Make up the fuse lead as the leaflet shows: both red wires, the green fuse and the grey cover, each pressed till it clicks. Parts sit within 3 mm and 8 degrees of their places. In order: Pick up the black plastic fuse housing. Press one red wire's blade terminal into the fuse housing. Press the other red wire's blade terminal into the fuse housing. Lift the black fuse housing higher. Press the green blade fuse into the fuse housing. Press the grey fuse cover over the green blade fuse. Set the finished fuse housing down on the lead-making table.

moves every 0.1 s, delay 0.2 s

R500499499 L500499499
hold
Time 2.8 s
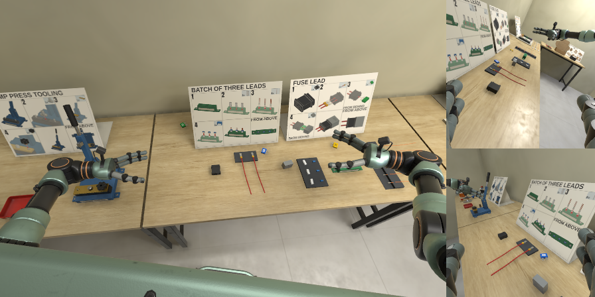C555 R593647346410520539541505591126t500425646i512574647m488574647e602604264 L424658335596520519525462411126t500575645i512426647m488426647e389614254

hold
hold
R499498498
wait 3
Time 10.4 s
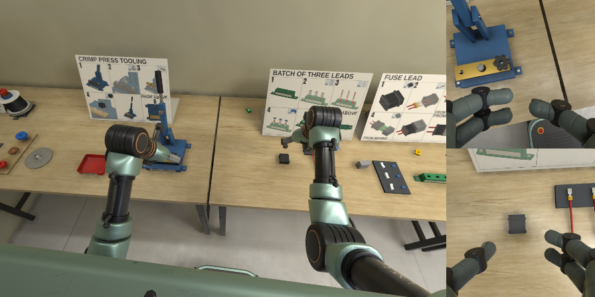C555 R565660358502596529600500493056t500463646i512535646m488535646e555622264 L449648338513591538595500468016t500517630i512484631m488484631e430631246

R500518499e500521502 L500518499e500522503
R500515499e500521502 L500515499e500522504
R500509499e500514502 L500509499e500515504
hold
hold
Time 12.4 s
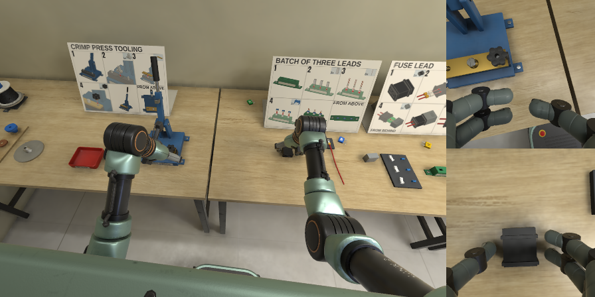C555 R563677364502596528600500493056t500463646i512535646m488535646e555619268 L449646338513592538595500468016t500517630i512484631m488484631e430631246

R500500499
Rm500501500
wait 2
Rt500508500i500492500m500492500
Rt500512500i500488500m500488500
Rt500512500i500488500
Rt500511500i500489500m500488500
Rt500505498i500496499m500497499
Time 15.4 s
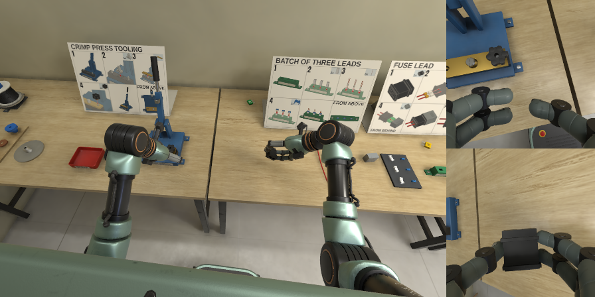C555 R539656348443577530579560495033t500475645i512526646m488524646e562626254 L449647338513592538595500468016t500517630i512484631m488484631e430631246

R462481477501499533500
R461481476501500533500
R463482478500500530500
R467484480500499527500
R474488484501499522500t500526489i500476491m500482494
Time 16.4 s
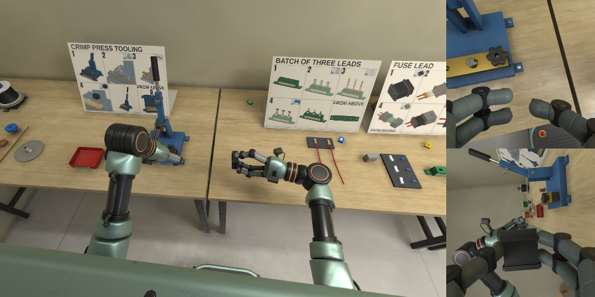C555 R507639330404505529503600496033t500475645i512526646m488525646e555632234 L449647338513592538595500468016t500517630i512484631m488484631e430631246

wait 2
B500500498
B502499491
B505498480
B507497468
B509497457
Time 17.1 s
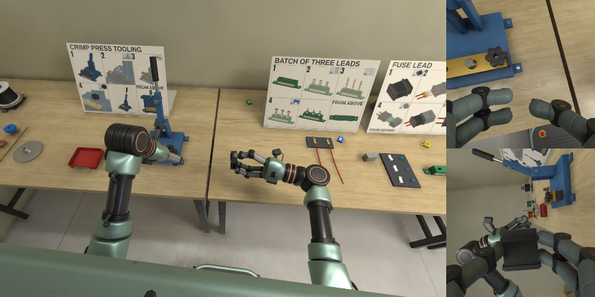C555 R506639329404502529501600496033t500475645i512526646m488525646e554632234 L449647338513591538595500468016t500517630i512484631m488484631e430631247

B511496448
B513495439
B515494431
B516493425
B517492421
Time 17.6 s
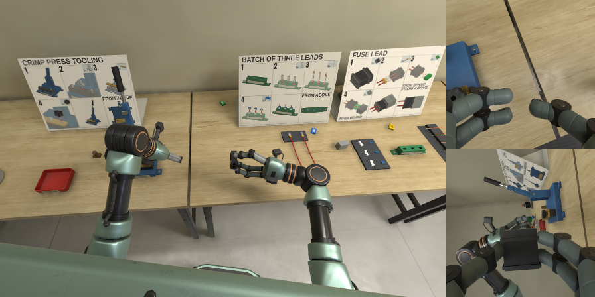C555 R506639330404503529502600496033t500475645i512526646m488525646e554632234 L449647338513591538595500468016t500517630i512484631m488484631e430631247

B517492418
B517492417
B517492417
B517492416
B516493421
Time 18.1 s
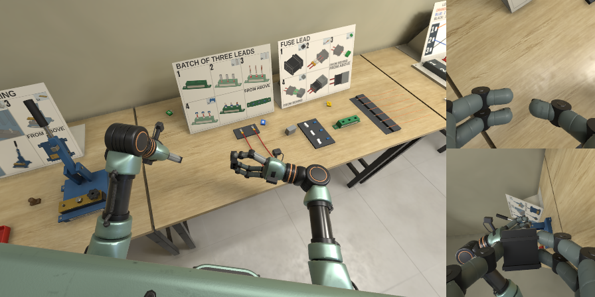C556 R506639329404502529501600496033t500475645i512526646m488525646e554632233 L449648338513592538595500468016t500517630i512484631m488484631e430631246

B516494426
L500499499 B514494433
B513495440
B511496449
B509497458
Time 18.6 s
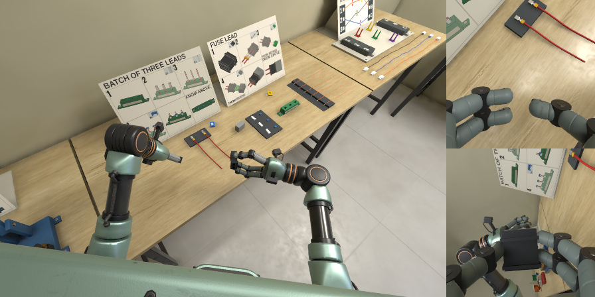C555 R506639329404502529501600496033t500475645i512526646m488525646e554632233 L449647338513592538595500468016t500517630i512484631m488484631e430631246

B506497468
B504498480
B502499491
hold
hold
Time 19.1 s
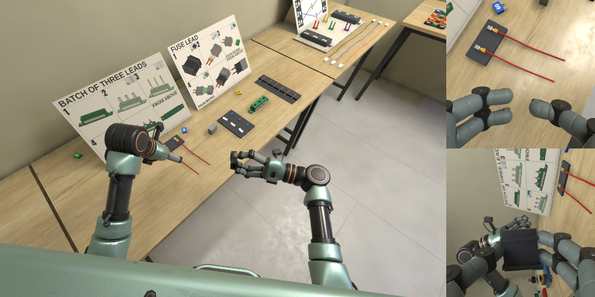C555 R506639329404502529501600496033t500475645i512526646m488525646e553632233 L449647338513592538595500468016t500517630i512484631m488484631e430631246

R499499501500501499500 L499501502500497499500
R498499503 L500503505499493498500
R498499503500501499500 L500506510499487496500
L499509515498481494500
L498512521497474492500
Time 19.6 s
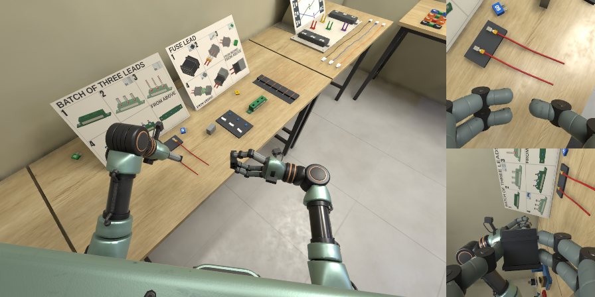C555 R506639330405503530502600496033t500475645i512526646m488525646e553632234 L449648339512592538596499472016t500517630i512484631m488484631e431631247

L497515526497468490500
L497517529497465489500
L497518529497464489500
Rt500520493i500480493 L497516528497465489500
L497516526497466490500
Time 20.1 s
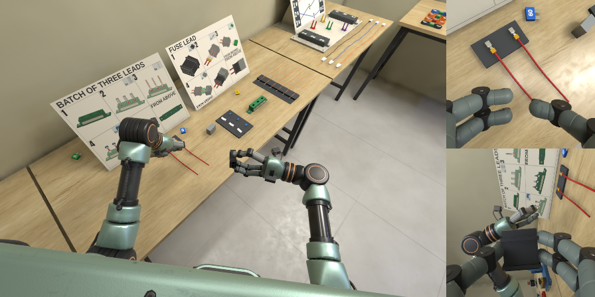C555 R506639331405504530503600496033t500475645i512526646m488525646e553632234 L448656351508592538597483520016t500517630i512484631m488484631e433630255

L498512521497473492500
R500499499 L499510517498478493500
L499506512499485495500
L499503507500491497500
R500499499 L499500502500496499500
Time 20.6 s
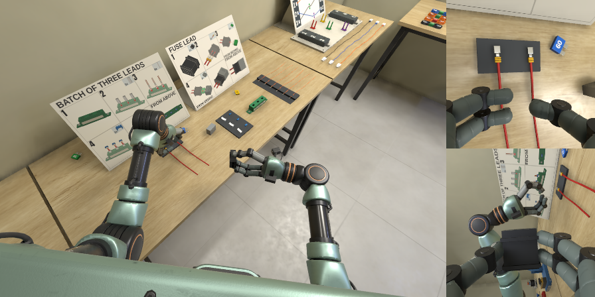C555 R506639330405504530503600496033t500475645i512526646m488524646e553632233 L446663363503593536569472566016t500517630i512484631m488484631e436627265

hold
L500499499
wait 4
L501498499
hold
hold
hold
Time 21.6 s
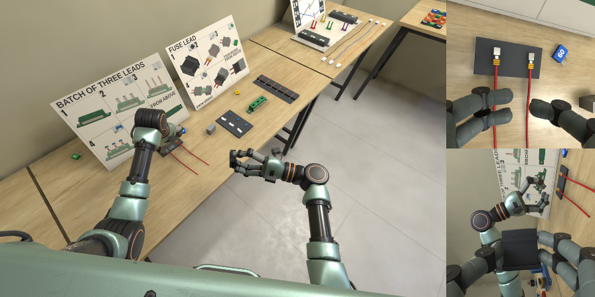C555 R506639331405504530503600496033t500475645i512526646m488524646e553632234 L446664365503593536563471572016t500517630i512484631m488484631e436627267

L501501501498500500500
L501504503496500500500
L502507506493500501500
L503511509489501501500
L505514512486501501500
L505516513485501501500
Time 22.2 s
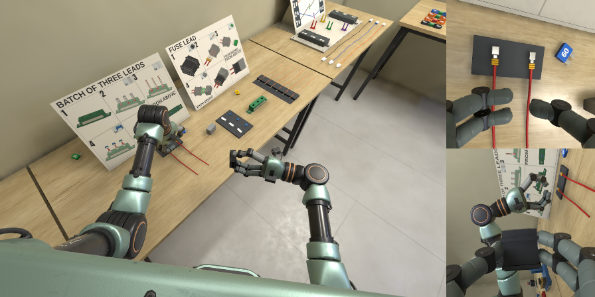C555 R506639331405504530503600496033t500475645i512526646m488524646e553632234 L447667367502596529563476574016t500517630i512484631m488484631e437625271

L505515511487501502500
L504513509489501501500
L503511506491501501500
L501510504494501501500
L501511502496500501500
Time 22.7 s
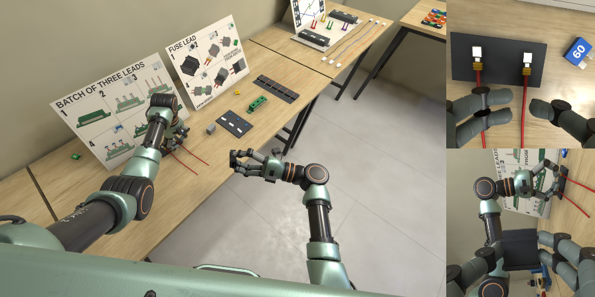C556 R506639330405504530503600496033t500475645i512526646m488524646e553632233 L449675372501600505565495576016t500517630i512484631m488484631e441614288

L500510501498500500500
L500508500
L500506499
hold
hold
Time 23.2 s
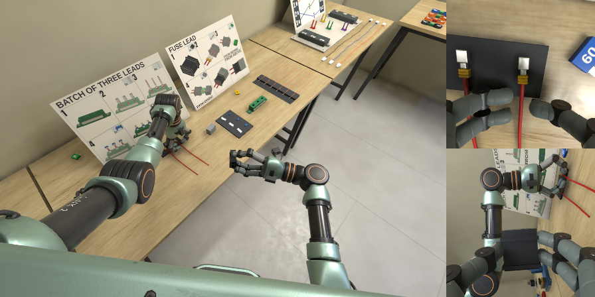C555 R506639330405504530503600496033t500475645i512526646m488524646e553632233 L449681374500600500565500576016t500517630i512484630m488484631e442608296

hold
Li500499501
Lt500495500i500503501m500504500
L500500498i500504501m500505500
Lt500495500m500505500
Lt500496500i500504501m500505500
L500500498t500497500i500504501m500505500
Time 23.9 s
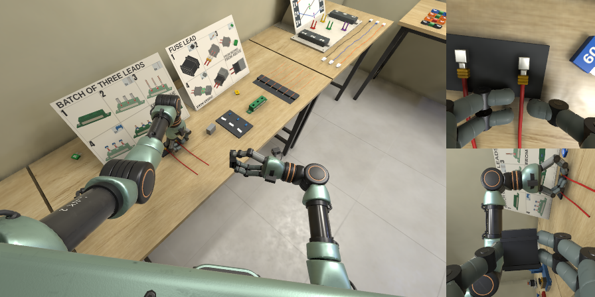C555 R506639330405504530503600496033t500475645i512526646m488524646e553632234 L449681374500600500565500576010t500514630i512487630m488487631e442608296

Lt500496500i500504501m500505500
Lt500496500i500504501m500505500
Lt500498500i500504501m500505500
Lt500501499i500499500m500506499
Lt500499499i500500501m500504499
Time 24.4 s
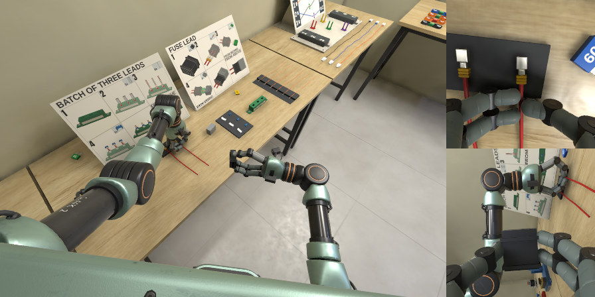C555 R506639330405504530503600496033t500475645i512526646m488524646e553632234 L449681374500600500565500576000t500509630i512492630m488493631e442608295

Lt500495497i500502499m500504497
hold
Li500503499
hold
L500499498
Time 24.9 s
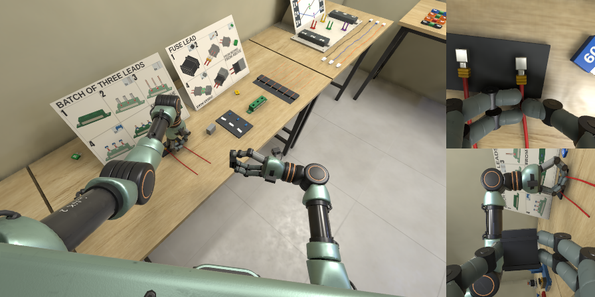C555 R506639330405504530503600496033t500475645i512526646m488524646e553632234 L449681374500600500565500576000t500509630i512493630m488495632e442608295

L500496498
L500491499
L500485499
L500480499
L501473498
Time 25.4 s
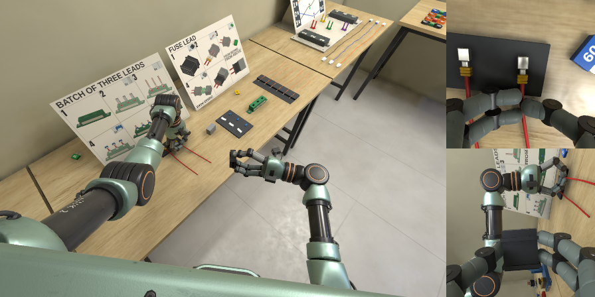C556 R506639330405504530503600496033t500475645i512526646m488524646e553632233 L449680373500600500565500576000t500509630i512493630m488495632e442609295

L502467496501501499500
L504464493501502497500
L507464487502504494500
L512467481504505491500t500495497
R500499499500501500500 L517471472505508488500
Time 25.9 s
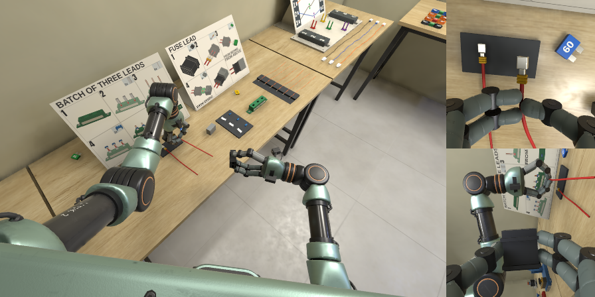C555 R506639330405504530503600496033t500475645i512526646m488524646e553632233 L450666372502600501566498575000t500509630i512493630m488494632e441611292

L522475465507510484500i500503499m500505497
L526479460508512481500t500494496i500504498
L529484456509513478500t500496498i500502499m500504498
L531487453510514477500
L534488449510515475500
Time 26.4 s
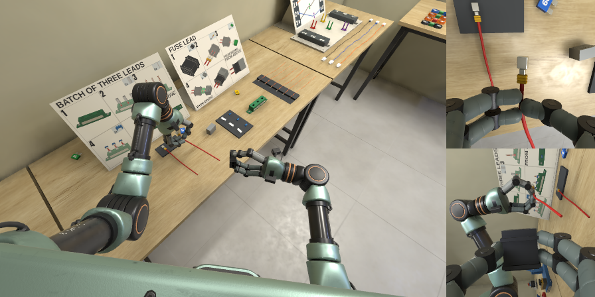C555 R506639330405504531503600496033t500475645i512526646m488524646e553632233 L460652358525596510573474563000t500509630i512493630m488494632e437622277

L535489449510515474500m500504497
L537490448511515473500
L536492449511515474500
L537493450511516474500
L537494452511515474500
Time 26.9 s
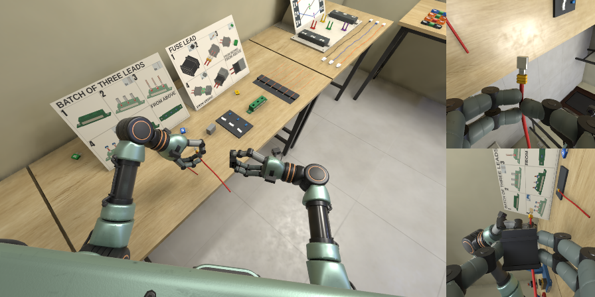C555 R506639331405504531503600496033t500475645i512526646m488524646e553632233 L478645334565574515567434536000t500509630i512493630m488494632e429631252

L536494457511514475500
L533496467509512479500
L529498479507510483500
L522499493504507489500
L513500503502503494500
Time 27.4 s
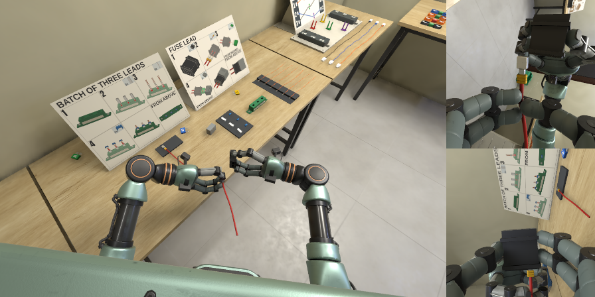C555 R506639331405504531503600496033t500475645i512526646m488524646e553632234 L497642311592539506539408507000t500508630i512493630m488494632e434632230

L506500506501501498500
L502500503
hold
hold
hold
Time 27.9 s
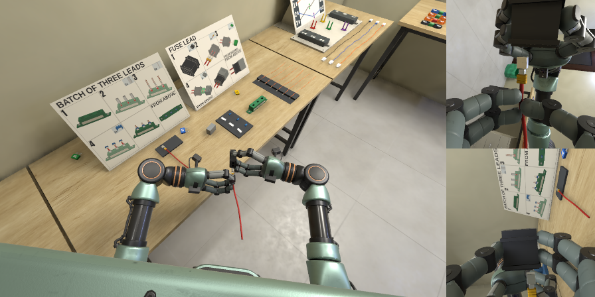C555 R506639331405504531503600496033t500475645i512526646m488524646e553632233 L504642311596529501529404500000t500508630i512493630m488494632e440632231

Rt500520494i500479493m500487497
hold
L499500499
hold
L499500499
hold
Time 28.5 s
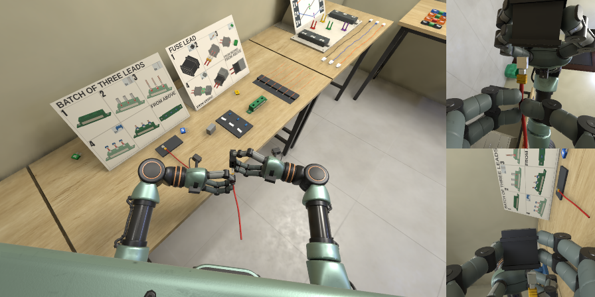C555 R506639331405504531503600496033t500475646i512525646m488524646e553632234 L504642311596529501529404500000t500508630i512493630m488494632e440632231

hold
hold
L501497499500499501500
L502495499500497502500
L502496501
L501498503
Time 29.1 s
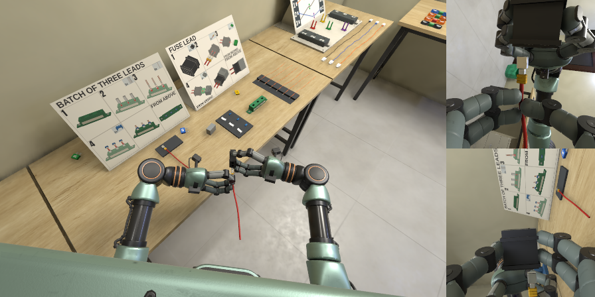C555 R506639331405504531503600496033t500475646i512525646m488524646e553632233 L504641311595530502530405501000t500508630i512493630m488494632e440632231

L500499505
L500499506
L500499506
L500499505
L499500504
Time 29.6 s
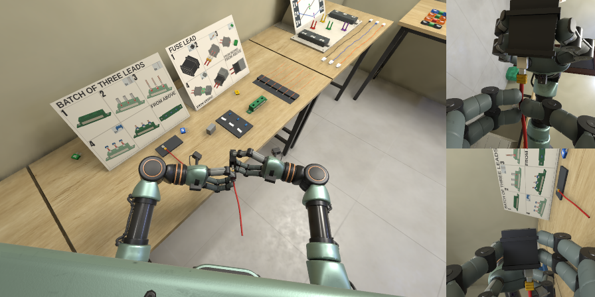C555 R506639331405504531503600496033t500475646i512525646m488524646e553632233 L504641314595531504531405501000t500508630i512493630m488494632e441632232

L498500504
L498499503
hold
Lt500495497i500503498m500505497
Rt500523491i500477491m500485495 Li500504498
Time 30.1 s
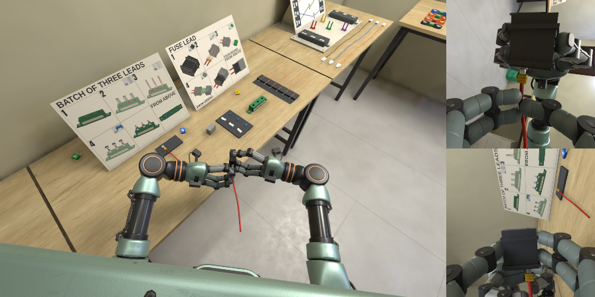C555 R506639331405504531503600496033t500475646i512525646m488524646e553632234 L504641316595531504531405501000t500508630i512493631m488494632e440632235

Rt500527489i500474490m500481494 Lt500494496m500506496
Rt500529488i500473489m500480493 L500499501502499501500i500505497
L500499503502498502500m500507496
L500499504t500493496
L500499505498499501500i500506497
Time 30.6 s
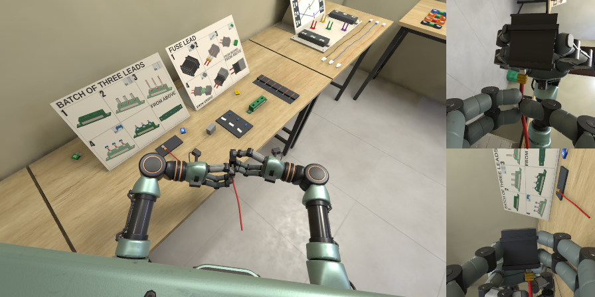C555 R506639331405504531503600496033t500475646i512525646m488524646e553632234 L504641316595532505532405500000t500508629i512493631m488494632e440632235

L499498506497500500500t500494496i500504497m500506496
L499498507497500500500i500505497m500507496
L499499506497500500500
L500499506497500500500t500493496i500506497
L500498506497500500500t500492495m500508495
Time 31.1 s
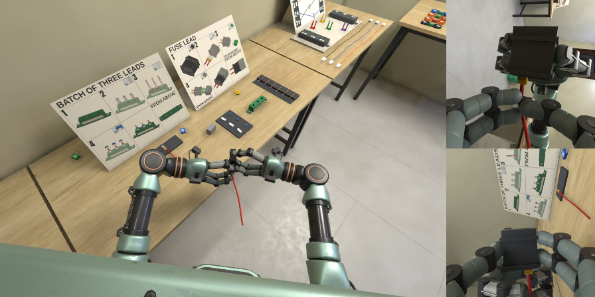C555 R506639331405504532503600496033t500475646i512525646m488524646e553632234 L503641319594532504532405504000t500508629i512493631m488494632e440632237

R500500496500499500500 L500498507497500500500i500506496
L500497507495500500500i500507496m500509495
L500497507494500500500t500491494
L500499506500499500500m500509494
L500501506507499500500t500490494i500508495m500510494
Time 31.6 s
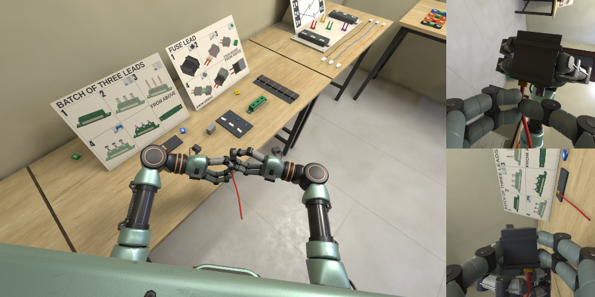C555 R506639332405504532503600497033t500475646i512525646m488524646e553632234 L503641320595533501532406511000t500507629i512493631m488494632e440632241

Rt500530486i500477492m500479492 L500499506503499500500
L500496507495500500500t500490493i500509495
L501498507498500500500t500489492i500509494m500511493
R500500495 L501501507506499500500i500510494
L500499507503499500500t500488492m500512493
